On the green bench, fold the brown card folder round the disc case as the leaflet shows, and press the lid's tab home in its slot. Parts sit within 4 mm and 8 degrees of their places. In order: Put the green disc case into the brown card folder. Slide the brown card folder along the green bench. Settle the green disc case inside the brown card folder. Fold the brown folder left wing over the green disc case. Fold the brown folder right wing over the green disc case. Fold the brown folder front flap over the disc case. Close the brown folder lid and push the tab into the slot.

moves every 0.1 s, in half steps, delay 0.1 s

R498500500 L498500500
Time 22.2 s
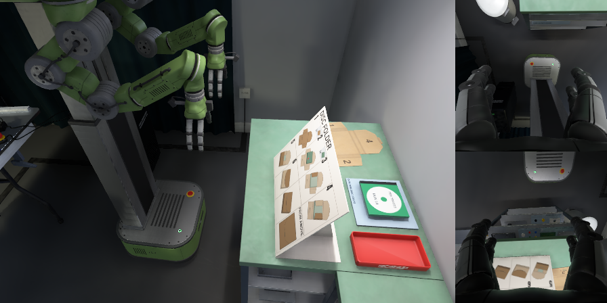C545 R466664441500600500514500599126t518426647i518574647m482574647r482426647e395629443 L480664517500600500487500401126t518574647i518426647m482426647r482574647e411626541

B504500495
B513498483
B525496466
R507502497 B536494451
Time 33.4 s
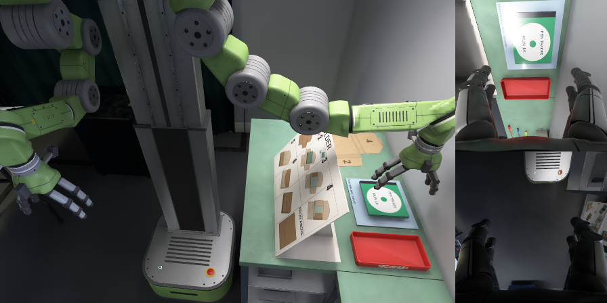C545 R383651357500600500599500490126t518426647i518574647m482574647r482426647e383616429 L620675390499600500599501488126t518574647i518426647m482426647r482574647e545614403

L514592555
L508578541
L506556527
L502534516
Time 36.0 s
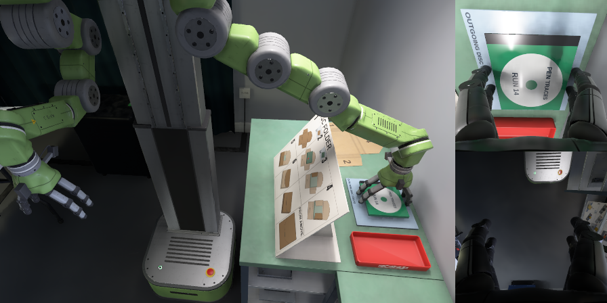C545 R383651357500600500599500490126t518426647i518574647m482574647r482426647e383616429 L621706400500600500600500491126t518572647i518428647m482428647r482572647e555603407

Lt500494502i500509503m500509503r500491503
Lt500490504i500518505m500518505r500483505
Lt500487504i500525505m500525505r500477505
Lt500486503
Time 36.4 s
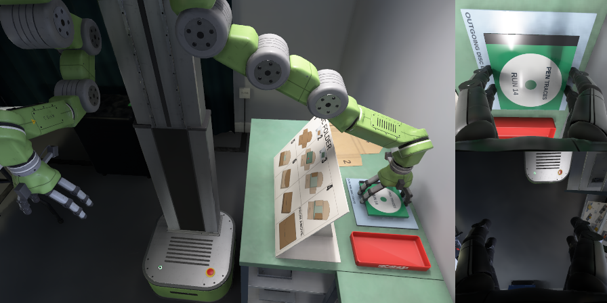C545 R383651357500600500599500490126t518426647i518574647m482574647r482426647e383616429 L621706400500600500600500491121t518568648i518431648m482431648r482568648e554605407

Li500522504m500522504
hold
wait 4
L498490502e488522502
L500478502e474542504
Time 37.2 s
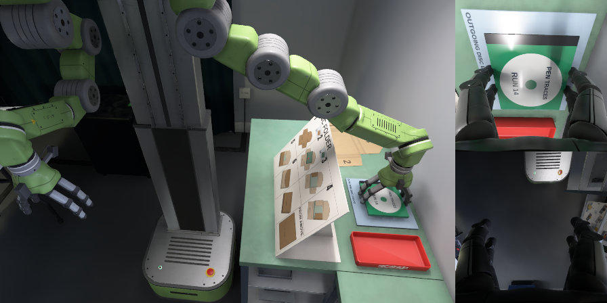C545 R383651357500600500599500490126t518426647i518574647m482574647r482426647e383616429 L621705400500600500600500491120t518568648i518432648m482432648r482568648e553606407

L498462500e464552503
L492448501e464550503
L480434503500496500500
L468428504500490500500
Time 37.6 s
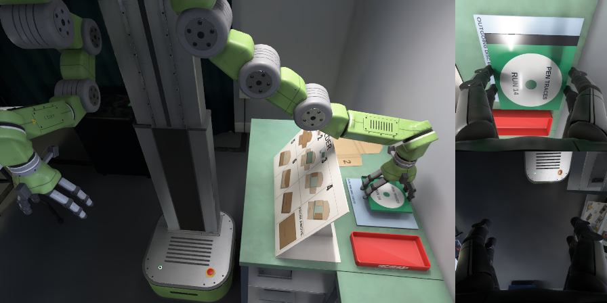C545 R383651357500600500599500490126t518426647i518574647m482574647r482426647e383616429 L620696400501600500600499492120t518568648i518432648m482432648r482568648e544618408

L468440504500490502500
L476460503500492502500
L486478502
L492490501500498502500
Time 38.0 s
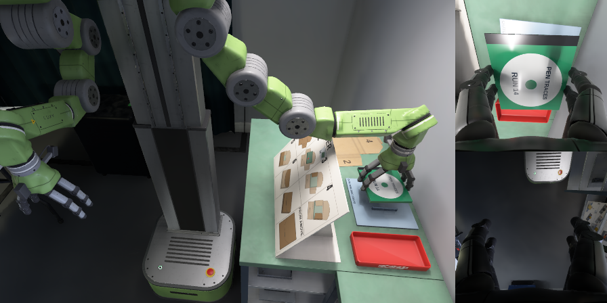C545 R383651357500600500599500490126t518426647i518574647m482574647r482426647e383616429 L615686401501600500600499498106t518562649i518440650m482440650r482560650e538623408

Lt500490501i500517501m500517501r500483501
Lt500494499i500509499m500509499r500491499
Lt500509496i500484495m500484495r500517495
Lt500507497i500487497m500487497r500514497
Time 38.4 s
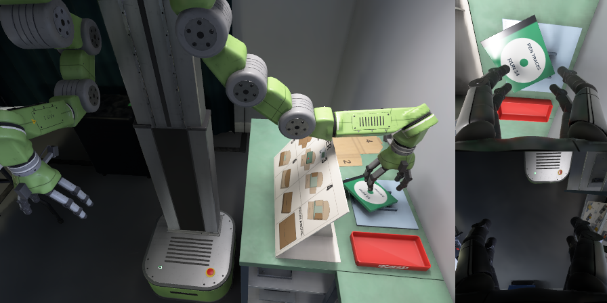C545 R383651357500600500599500490126t518426647i518574647m482574647r482426647e383616429 L615686401500600500600500498082t518553649i518455650m482455650r482545651e538623408

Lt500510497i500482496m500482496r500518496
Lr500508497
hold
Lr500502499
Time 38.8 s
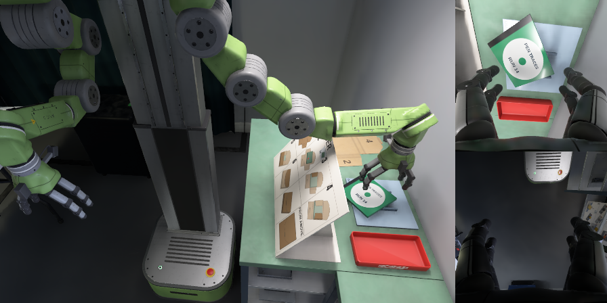C545 R383651357500600500599500490126t518426647i518574647m482574647r482426647e383616429 L615686401500600500600500498108t518562647i518438647m482438647r482562647e538623408

Lt500501500
L496498501
L492498499499496504500t500506500i500494500m500494500r500506500
L483500496497490510500t500510500i500489500m500489500r500511500
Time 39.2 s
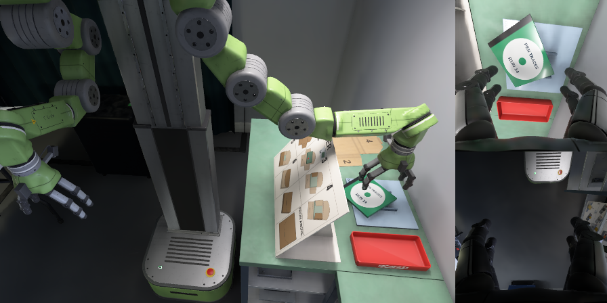C545 R383651357500600500599500490126t518426647i518574647m482574647r482426647e383616429 L615686400499600500600501499112t518564647i518436647m482436647r482564647e538623408

L477502495498482518500
L471504492497478525500t500505500
L467504492496476527500t500502500
L465508493495476525500
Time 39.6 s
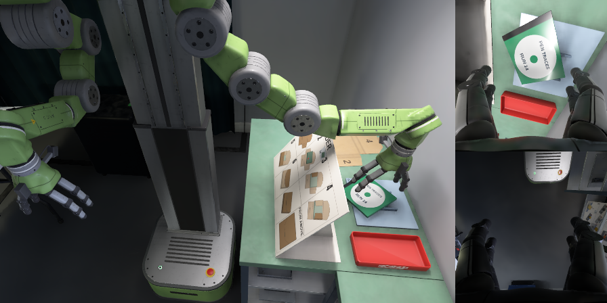C545 R383651357500600500599500490126t518426647i518574647m482574647r482426647e383616429 L609687399484599497598517513126t518574646i518426646m482426646r482574646e542619408

L467516492497476523500
L469524492497480521500
L479530495498488514500
L490534499
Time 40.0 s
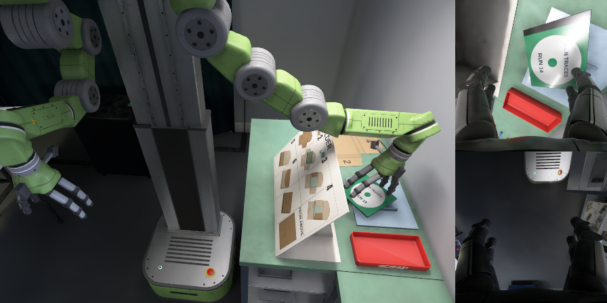C545 R383651357500600500599500490126t518426647i518574647m482574647r482426647e383616429 L603692397470595492591531526126t518574646i518426646m482426646r482574646e546616409

L498528500
L498520502
L498512502
L496510501500500498500
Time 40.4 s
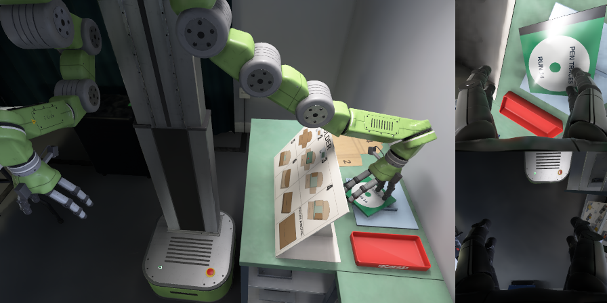C545 R383651357500600500599500490126t518426647i518574647m482574647r482426647e383616429 L603697397470595492591531526126t518574646i518426646m482426646r482574647e548613409

L502506500499500496500
L506508497501500494500
L513510494503500492500r500501500
L521512491504500487500
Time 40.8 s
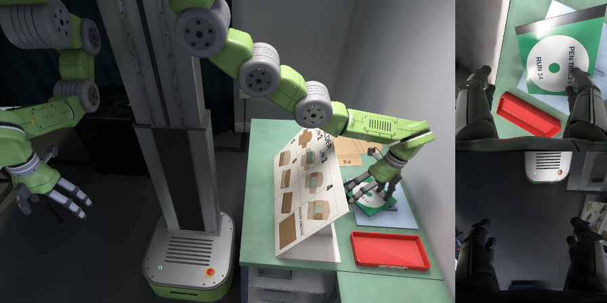C545 R383651357500600500599500490126t518426647i518574647m482574647r482426647e383616429 L605698396475597493593526527126t519573647i518426646m482426646r482573647e547614408

L527514488504502485500
L527514488504502483500
L521512491504500485500
L515510494502500488500
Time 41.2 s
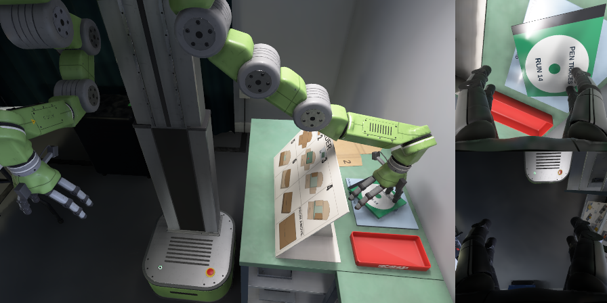C545 R383651357500600500599500490126t518426647i518574647m482574647r482426647e383616429 L611701394487599496595514528126t519574646i518426646m482426646r482574647e546616406

L510506497
L504500499500500498500
L498488500
L501476506500498500500
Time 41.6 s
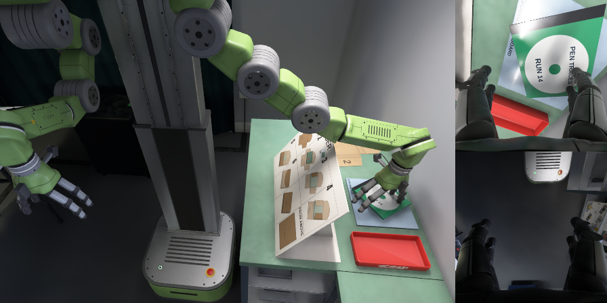C545 R383651357500600500599500490126t518426647i518574647m482574647r482426647e383616429 L613701394490599497595510528126t519574646i518426646m482426646r482574647e545617406

L515472522503488494500
L529478538505478489500
L530486540504476487500
L522492531505480489500
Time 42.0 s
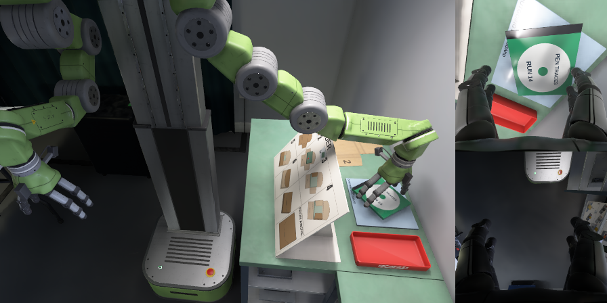C545 R383651357500600500599500490126t518426647i518574647m482574647r482426647e383616429 L618697400497600498592503540126t518574646i518426646m482426646r482574647e545617408

L513498518503488494500
L507498509501494496500
L501498504
hold
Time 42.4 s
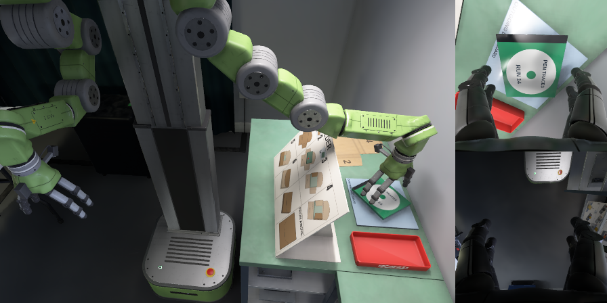C545 R383651357500600500599500490126t518426647i518574647m482574647r482426647e383616429 L620697402500600500589500545126t518574646i518426646m482426646r482574647e545617409

hold
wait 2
L496498503
L496496503
hold
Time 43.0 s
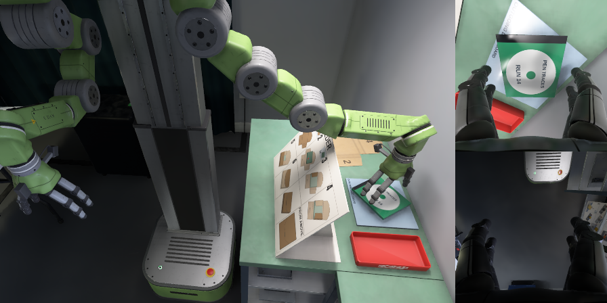C545 R383651357500600500599500490126t518426647i518574647m482574647r482426647e383616429 L620697402500600500589500545126t518574646i518426646m482426646r482574647e544618409

hold
hold
L496510501
L496524501500498502500
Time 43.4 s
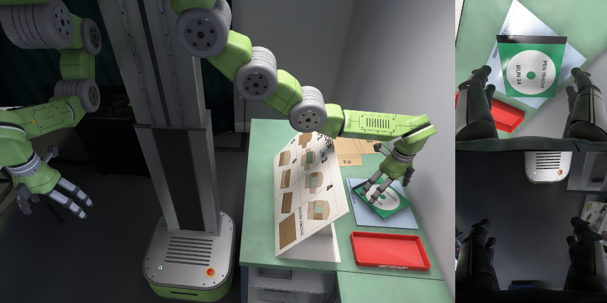C545 R383651357500600500599500490126t518426647i518574647m482574647r482426647e383616429 L620697402500600500589500545126t518574646i518426646m482426646r482574647e545618409

L498538502
L500542502
L498534500
L496518501
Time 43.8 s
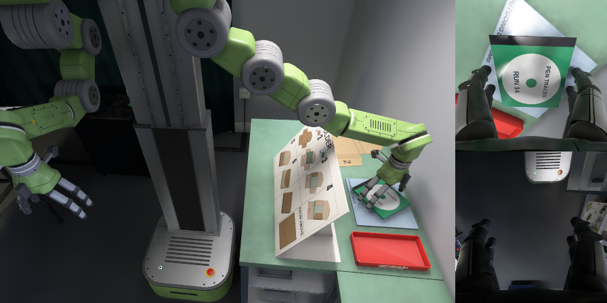C545 R383651357500600500599500490126t518426647i518574647m482574647r482426647e383616429 L620705403499600500589501546126t518574646i518426646m482426646r482574647e550611408

L498506500
L496502503
hold
hold
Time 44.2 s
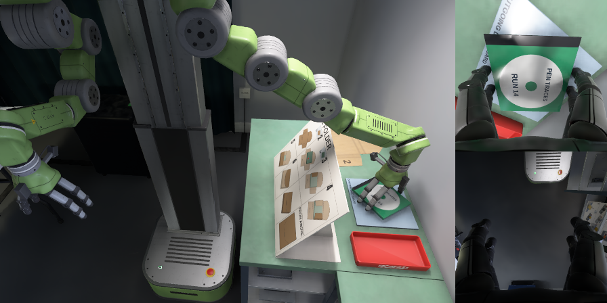C545 R383651357500600500599500490126t518426647i518574647m482574647r482426647e383616429 L620707403499600500589501546126t518574646i518426646m482426646r482574647e552609408

L498498500
hold
hold
L498496500500500498500t500497500i500503500m500503500r500497500
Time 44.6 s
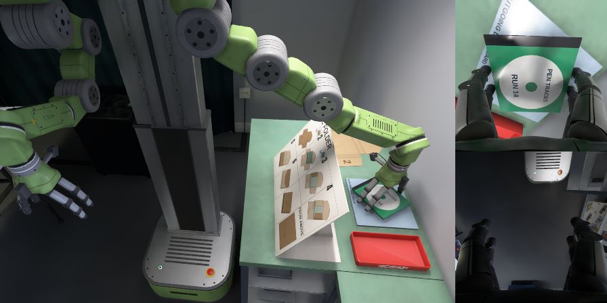C545 R383651357500600500599500490126t518426647i518574647m482574647r482426647e383616429 L620707403499600500589501546126t518574646i518426646m482426646r482574647e552608408

L498494498500502498500t500491500i500509500m500509500r500491500
Lt500493501i500503501m500503501r500496501
L498496500t500494502i500509503m500509503r500491503
Lt500490504i500518505m500518505r500483505
